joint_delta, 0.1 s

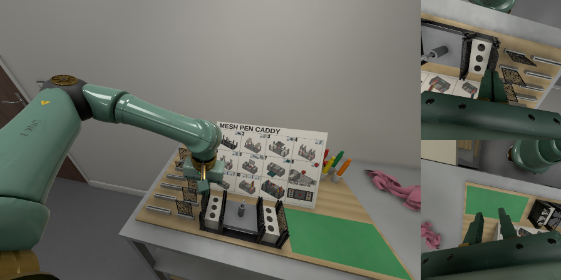R joints 132 62 -112 109 147 -116 47, 434 -328 280, -1 0 -100, -58 81 0, 29. L joints 118 40 -116 121 123 -85 112, 404 162 158, 0 0 -100, -19 98 0, 2. Torso joints 332. Base. Camera 150 35 547, 76 33 -56, 39 -92 0

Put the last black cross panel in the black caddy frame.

L448492485499421533507498 B500500500
